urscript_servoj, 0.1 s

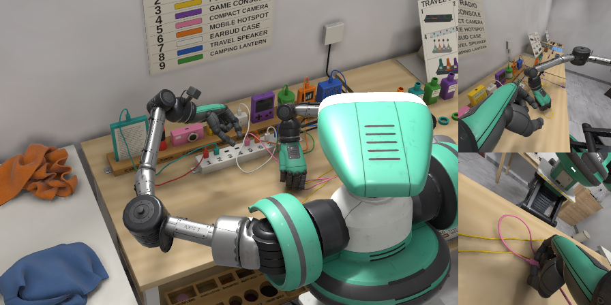R joints 94 23 -101 71 121 -93 -119, 463 -74 -3, 0 0 -100, -96 27 0, 2, tips 17 34 105, 18 60 107, 7 44 74, -10 40 66, -21 39 60. L joints 84 49 -60 84 130 -81 -5, 489 115 228, -60 -42 -68, -57 82 0, 11, tips 15 -28 125, 15 -65 125, 6 -43 74, -10 -40 66, -21 -39 60. Torso joints 199. Base. Camera -657 651 1324, 67 -31 -67, -41 -91 1
servoj([1.6321, 0.4021, -1.7545, 1.2464, 2.1181, -1.6218, -2.0759]) # right
rq_move(249) # right
set_thumb([0.017, 0.034, 0.105]) # right
set_index([0.018, 0.060, 0.107]) # right
set_middle([0.007, 0.044, 0.074]) # right
set_ring([-0.010, 0.040, 0.066]) # right
set_little([-0.021, 0.039, 0.060]) # right
servoj([1.4618, 0.8600, -1.0533, 1.4743, 2.2650, -1.4198, -0.0793]) # left
rq_move(225) # left
set_thumb([0.015, -0.028, 0.125]) # left
set_index([0.015, -0.065, 0.125]) # left
set_middle([0.006, -0.043, 0.074]) # left
set_ring([-0.010, -0.040, 0.066]) # left
set_little([-0.021, -0.039, 0.060]) # left
set_torso([0.199])
set_base([0.000, 0.000, 0.0000])

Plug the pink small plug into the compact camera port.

servoj([1.6303, 0.4025, -1.7562, 1.2438, 2.1146, -1.6193, -2.0782]) # right
rq_move(255) # right
set_thumb([0.018, 0.040, 0.103]) # right
set_index([0.019, 0.053, 0.104]) # right
set_middle([0.006, 0.044, 0.071]) # right
set_ring([-0.010, 0.040, 0.063]) # right
set_little([-0.021, 0.039, 0.057]) # right
servoj([1.4627, 0.8581, -1.0537, 1.4718, 2.2645, -1.4205, -0.0794]) # left
set_base([0.000, 0.000, 0.0001])
